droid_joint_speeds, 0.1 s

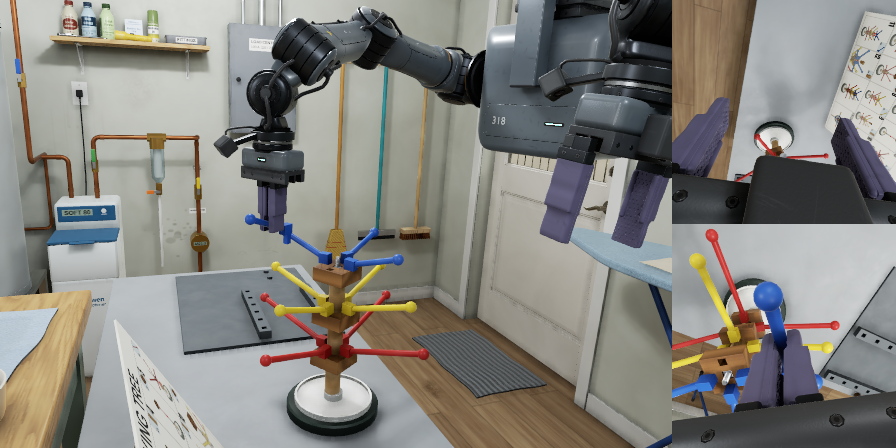R joints 104 -6 -128 44 -72 37 -61, 637 -61 343, 0 0 -100, 37 -93 0, 8. L joints 135 55 -137 94 -72 24 -155, 521 413 434, 12 -9 -99, 98 -15 13, 94. Torso joints 780. Base. Camera 996 672 550, -54 -81 -24, -84 54 4

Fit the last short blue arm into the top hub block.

[0.00, -0.02, 0.07, 0.06, -0.01, -0.06, 0.08, 1.00, 0.00, 0.00, 0.00, 0.00, 0.00, 0.00, 0.00, 0.00, 0.000, 0.000, 0.000, 0.00]
